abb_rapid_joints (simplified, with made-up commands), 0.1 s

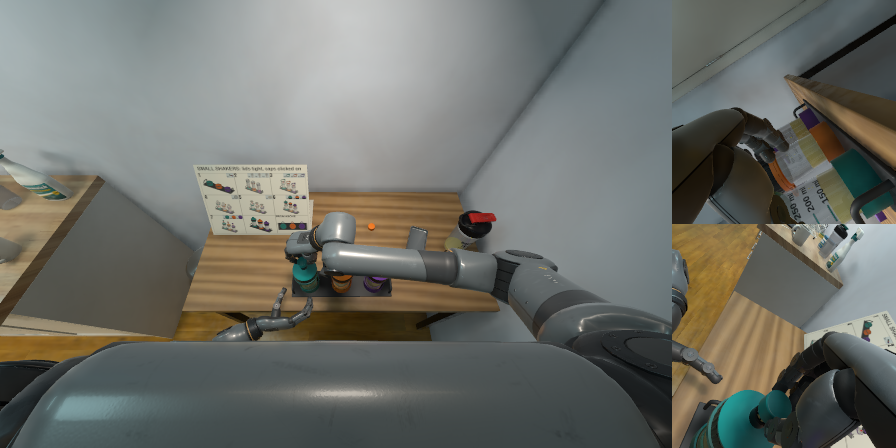R joints 35 32 -75 113 34 -51 12, 381 100 1026, 0 0 -100, 27 96 0, 18, tips 17 28 123, 25 67 125, 6 59 124, -14 43 57. L joints -24 32 -40 73 -23 54 -65, 303 132 893, 91 -39 -14, 40 92 0, 80, tips 17 2 124, 28 -95 125, 6 -95 125, -17 -96 121. Torso joints 910. Base. Head 0 58. Camera 119 1 1650, 53 0 -85, 0 -100 0
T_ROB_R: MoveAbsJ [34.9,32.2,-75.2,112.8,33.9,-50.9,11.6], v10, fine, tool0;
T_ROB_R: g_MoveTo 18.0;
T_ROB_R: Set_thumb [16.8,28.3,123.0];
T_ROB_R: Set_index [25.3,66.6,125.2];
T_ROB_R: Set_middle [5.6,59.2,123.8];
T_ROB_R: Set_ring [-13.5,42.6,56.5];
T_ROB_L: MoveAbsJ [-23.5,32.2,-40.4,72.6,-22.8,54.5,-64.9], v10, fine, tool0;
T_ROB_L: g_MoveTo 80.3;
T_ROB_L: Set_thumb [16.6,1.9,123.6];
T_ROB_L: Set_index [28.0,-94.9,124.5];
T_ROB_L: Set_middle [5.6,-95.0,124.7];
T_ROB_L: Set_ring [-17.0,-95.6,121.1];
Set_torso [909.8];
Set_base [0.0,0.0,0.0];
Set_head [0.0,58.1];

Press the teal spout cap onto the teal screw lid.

T_ROB_R: MoveAbsJ [34.3,31.9,-75.6,111.9,33.4,-50.1,11.4], v50, fine, tool0;
T_ROB_R: g_MoveTo 3.1;
T_ROB_R: Set_thumb [20.6,51.9,114.9];
T_ROB_R: Set_index [23.3,48.5,119.2];
T_ROB_R: Set_middle [5.6,51.4,119.6];
T_ROB_R: Set_ring [-13.3,41.9,57.2];
T_ROB_L: g_MoveTo 80.4;
T_ROB_L: Set_thumb [16.5,1.8,123.6];
T_ROB_L: Set_index [27.8,-95.3,124.6];
T_ROB_L: Set_middle [5.6,-95.2,124.7];
T_ROB_L: Set_ring [-16.8,-95.7,121.0];
Set_base [-0.1,0.0,0.0];
